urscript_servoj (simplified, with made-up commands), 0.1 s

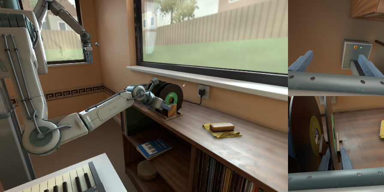R joints 2 35 105 26 -47 12, 631 -431 67, 85 1 -53, 0 -100 -1, 21. L joints -23 143 123 126 -43 29, 450 378 270, 0 0 -100, 0 -100 0, 110. Torso joints 780. Camera 165 -982 355, 49 82 -30, 85 -53 -3
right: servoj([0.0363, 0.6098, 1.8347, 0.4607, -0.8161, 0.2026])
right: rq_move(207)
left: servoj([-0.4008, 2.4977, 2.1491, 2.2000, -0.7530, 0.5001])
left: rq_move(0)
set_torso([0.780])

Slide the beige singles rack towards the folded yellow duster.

right: servoj([0.0280, 0.6999, 1.7788, 0.5451, -0.7535, 0.1950])
right: rq_move(254)
left: servoj([-0.4012, 2.4993, 2.1491, 2.2009, -0.7524, 0.5003])
